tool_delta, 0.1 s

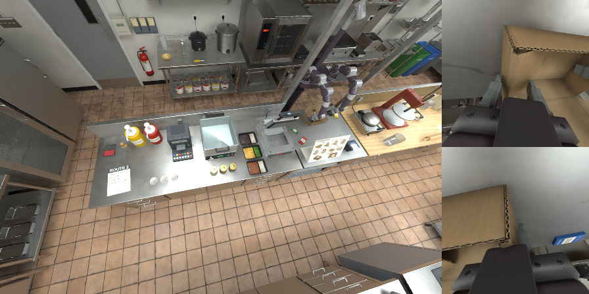R 1219 1512 1160, -14 91 40, -96 -3 -27, 14. L 1434 1472 1220, -34 90 26, -93 -27 -26, 54. Base. Camera 1540, 6 90 44, 100 -6 0

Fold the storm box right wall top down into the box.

R497499510497493500486 L505498515508497497490 B500500500
